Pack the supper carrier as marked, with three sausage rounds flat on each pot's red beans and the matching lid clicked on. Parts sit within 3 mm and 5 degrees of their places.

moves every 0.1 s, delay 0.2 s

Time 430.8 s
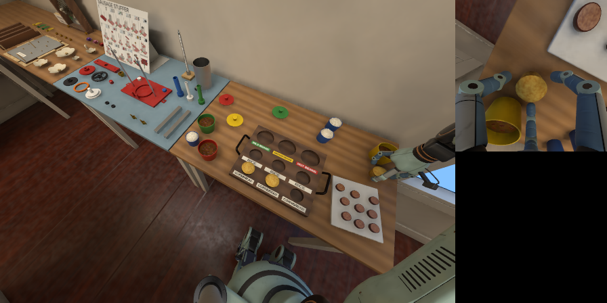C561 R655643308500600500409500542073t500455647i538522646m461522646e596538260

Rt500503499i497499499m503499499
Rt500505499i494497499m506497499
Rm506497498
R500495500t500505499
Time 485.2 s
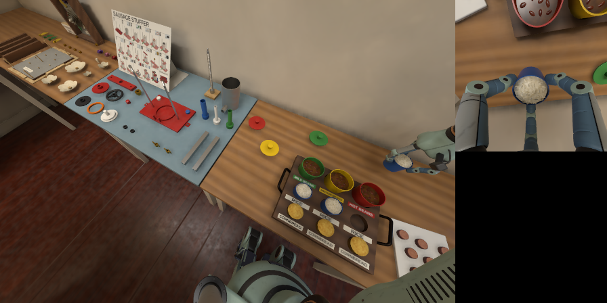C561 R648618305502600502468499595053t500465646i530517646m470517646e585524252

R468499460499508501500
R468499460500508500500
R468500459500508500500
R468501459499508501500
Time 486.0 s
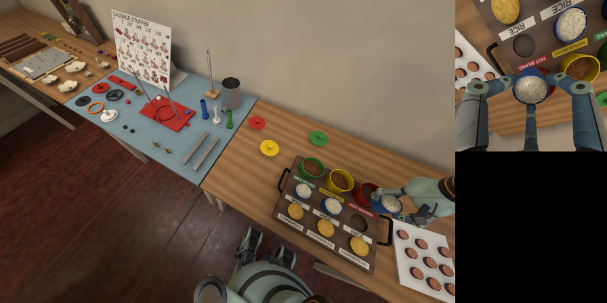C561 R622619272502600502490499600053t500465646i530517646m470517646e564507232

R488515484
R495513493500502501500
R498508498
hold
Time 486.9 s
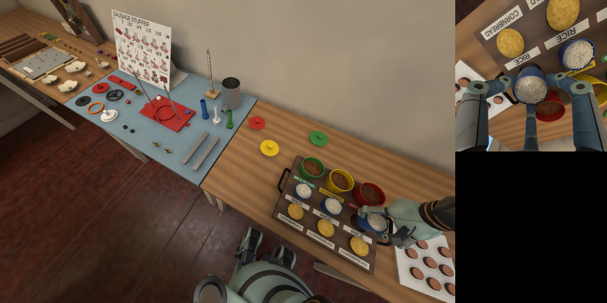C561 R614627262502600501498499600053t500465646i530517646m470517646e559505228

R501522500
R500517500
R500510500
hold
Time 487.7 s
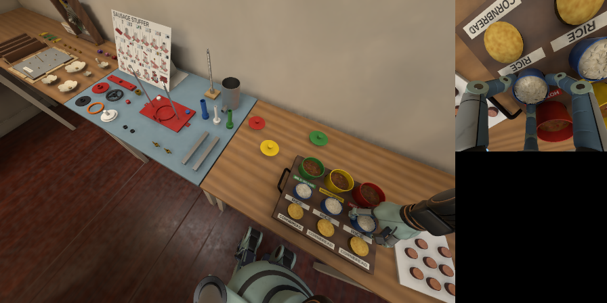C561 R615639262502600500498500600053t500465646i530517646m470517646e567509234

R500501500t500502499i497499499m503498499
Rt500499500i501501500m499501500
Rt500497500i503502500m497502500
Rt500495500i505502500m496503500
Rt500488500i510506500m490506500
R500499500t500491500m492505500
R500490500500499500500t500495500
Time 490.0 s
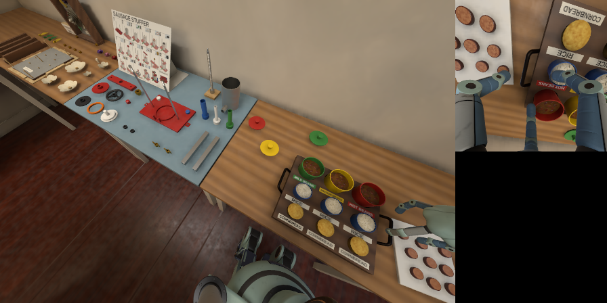C561 R633625257500600500429500571078t500453646i541524646m459523647e570509231

R515501496500482500500
R516502496500482500500
R516502496500482499500
R516504496500482499500
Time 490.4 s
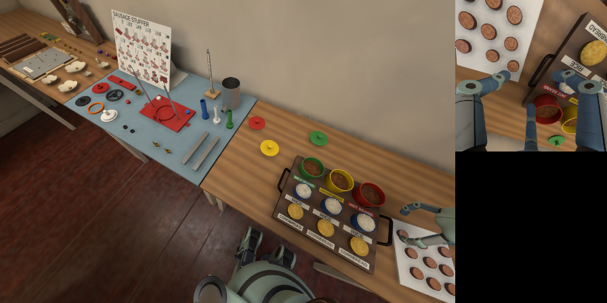C561 R640626256500600500413500549078t500453646i541524646m459523647e575511232

R515505497500482500500
R513506497500484500500
R512508497500486500500
R508509498500490500500
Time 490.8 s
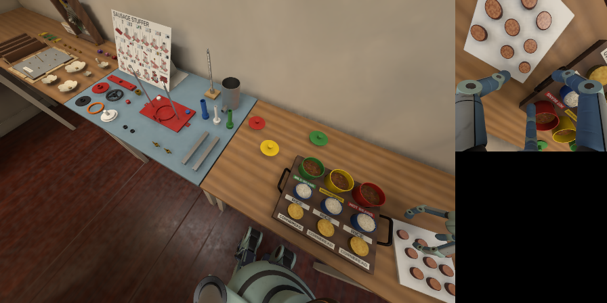C561 R647627254500600500403500524078t500453646i541524646m459523647e580513233

R505509499500495500500
R502506499500498500500
hold
hold
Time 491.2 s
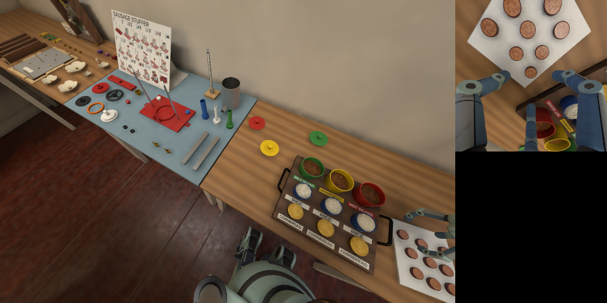C561 R650631253500600500400500509078t500453646i541524646m459523647e584515234

hold
R500506500t500512500i490494500m510494500
R500511499500500499500
R500514499t500512500i490494500m510494500
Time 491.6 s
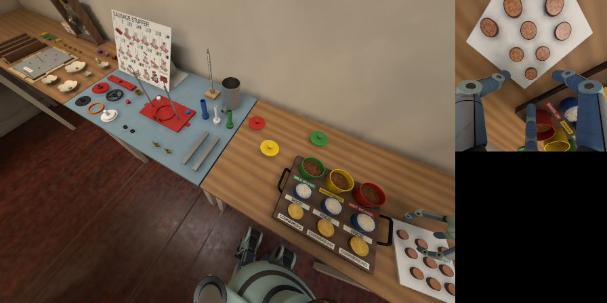C561 R650632253500600500400500508077t500453646i541523646m460523647e585516234

R500514500t500510500i490494500m510494500
R500514500501500500500t500502500i497498500m504498499
R500514500t500506498i492496498m508495497
R500514499t500501500i499500500m501499500
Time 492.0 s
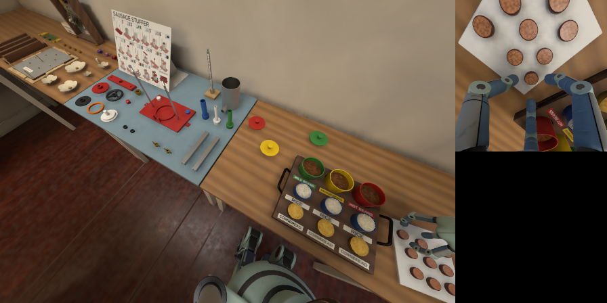C561 R651638253500600500400500508048t500469646i528516646m472516647e587517235

R500513500t500504499i496498499m505497499
R500511500t500501501i499500501m500500501
R500509500t500501500i497498500m502499500
R500505500t500500501i500500501m499501501
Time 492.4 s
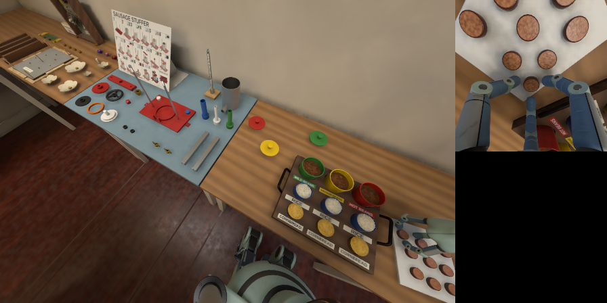C561 R651644253500600501400500508040t500472646i525514646m476513646e590520236

Rt500502499i497498499m503498499
Rt500500501i501500501m499501501
hold
Rt500499501
R500501500
hold
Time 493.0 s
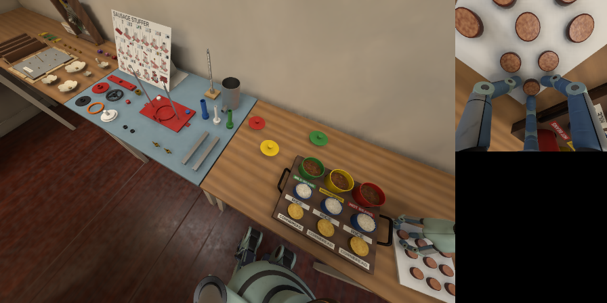C561 R651645253501600501400500508039t500473647i524513647m476514647e592521236

hold
Ri501501500
Rt500505500i495498500m505497500
hold
Rt500506500
Rt500505500i496497500m505497500
Rt500502499i497498499m503498499
Rt500505498i493496497m507496497
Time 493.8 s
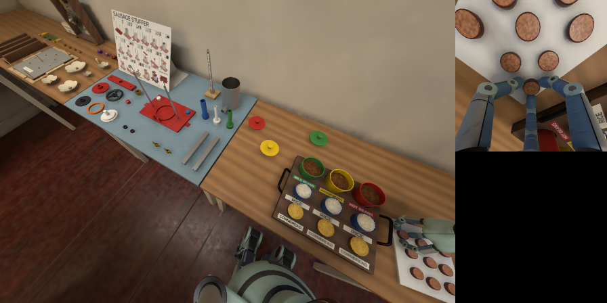C561 R651645253501600501400501508030t500477647i520512647m480511647e592521236

Rt500506497i491495496m508495496
Ri492496496
R500496500i493496497
R500486500
R498473502499501500500
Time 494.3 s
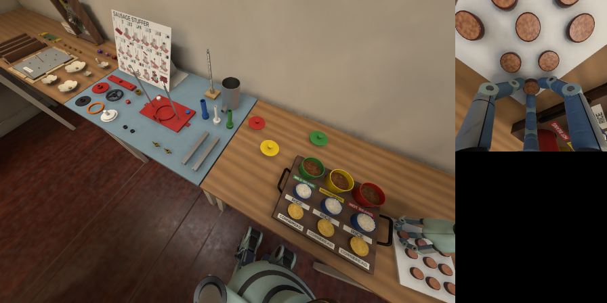C561 R651645253501600501400500508025t500480646i518510646m482510646e592521237

R494462505499503501500
R486459511499506502500
R476465519498510504500
R468474527498513505500
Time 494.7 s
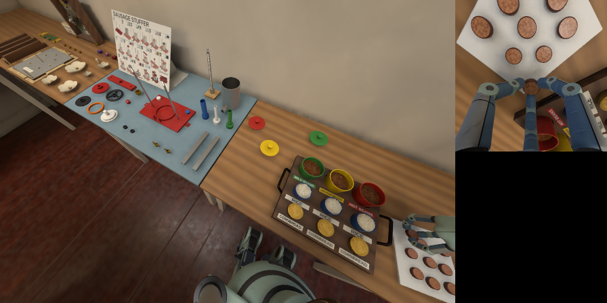C561 R649635254500600500400500510025t500480646i518510646m482510646e585516235

R463484532497515505500
R460492533497515505500
R459498533497515506500
R459500533498516506500
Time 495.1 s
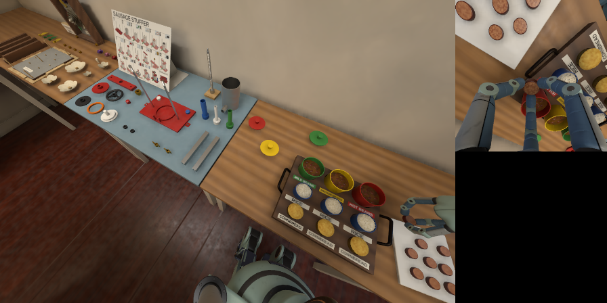C561 R636623264494600497404495528025t500480646i518510646m482510646e575512235

R460501534498516506500
R460501534498516506500
R459501534498516506500
R459500534498516506500
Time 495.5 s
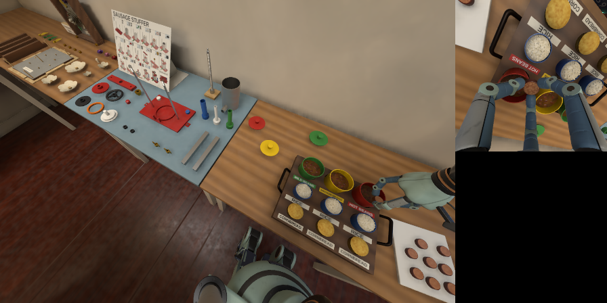C561 R618622279486599496414490550025t500480646i518510646m482510646e570511238

R460500533497516505500
R459501534497516505500
R458502534498516506500
R462503531499515506500
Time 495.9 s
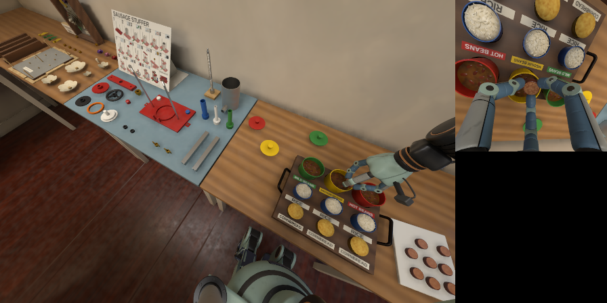C561 R600622294478597496429487569025t500480646i518510646m482510646e568512242

R467504528499513505500
R474506522499511504500
R483508514499507503500
R491506507500504502500
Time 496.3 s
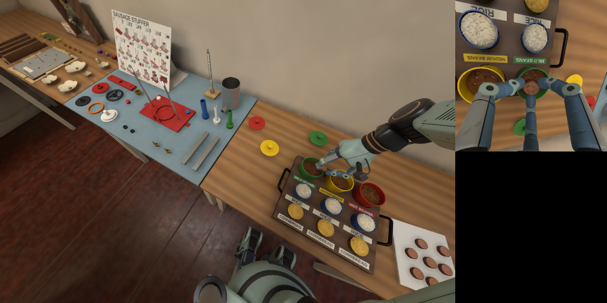C561 R584623307470595499447484584025t500480646i518510646m482510646e566513247

R497502503
hold
hold
hold
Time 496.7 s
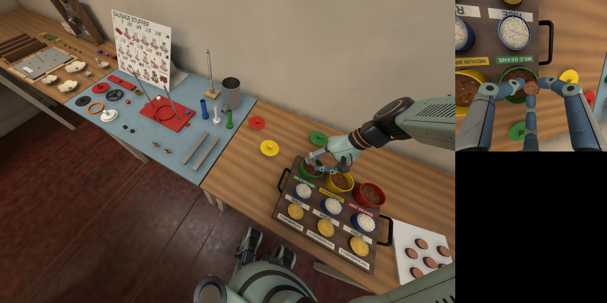C561 R579625311467594500454484587025t500480646i518510646m482510646e566515250

R500506499
R499511499
R499515500
R500515500
R501512500
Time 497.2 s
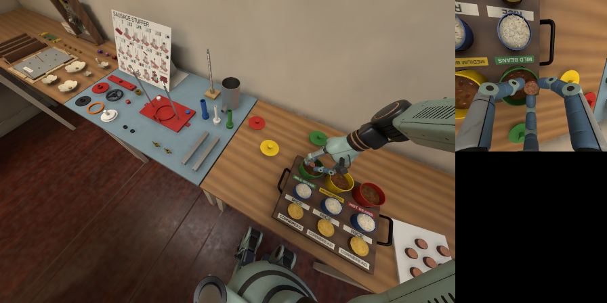C561 R579628311467594501454483587025t500480646i518510646m482510646e566515251

R500507500
R500503500
R500501500
hold
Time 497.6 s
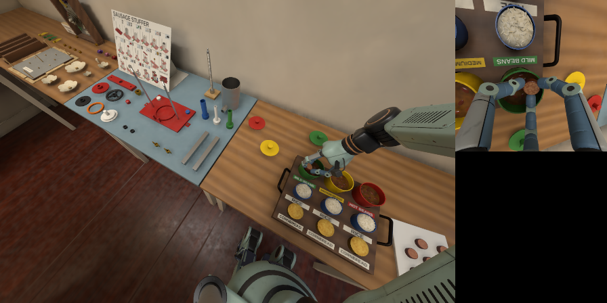C561 R578633311467594500454484587025t500480646i518510646m482510646e568517253

hold
Rt500504499i495497498m506498498
Rt500501499i498499499m502499499
Rt500499500i501501500m499500500
Rt500497500i503502500m497501500
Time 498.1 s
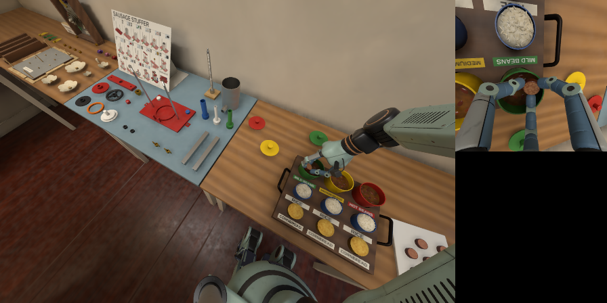C561 R579633311467594501454483587025t500479646i518510646m482510646e568517253

Rt500495500i504502500m496502500
Rt500494500i505503500m495503500
Rt500496500m496503500
hold
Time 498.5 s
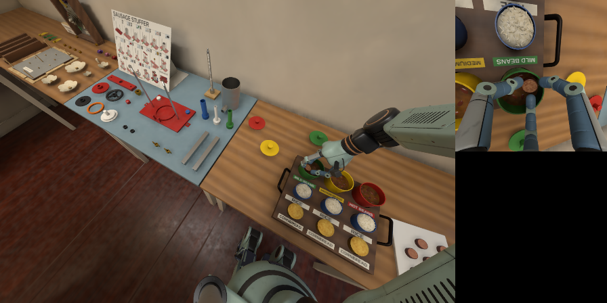C561 R579633311467594501454484587035t500474646i522513646m478512646e568517253

R500499500
R500495500
R500491500
R500488500
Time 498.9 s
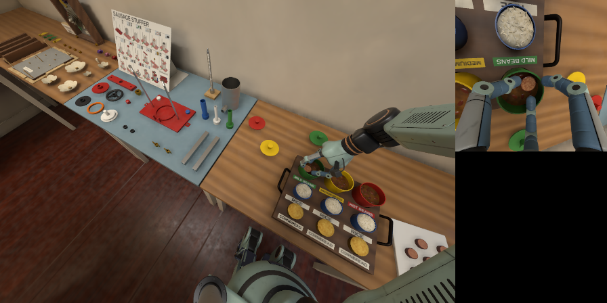C561 R578632311467594501454484587040t500472646i524514646m476514646e568517253

R500487500
R500492500
hold
hold
